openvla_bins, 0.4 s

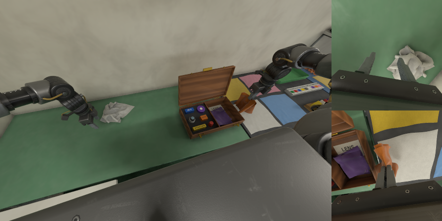R 558 -86 723, 0 56 83, 96 -23 16, 3. L -424 73 675, 0 56 83, -28 -79 54, 58. Base. Camera 705, 0 -56 -83

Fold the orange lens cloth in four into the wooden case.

115 130 125 128 128 128 12 128 128 128 128 128 128 134 128 128 128
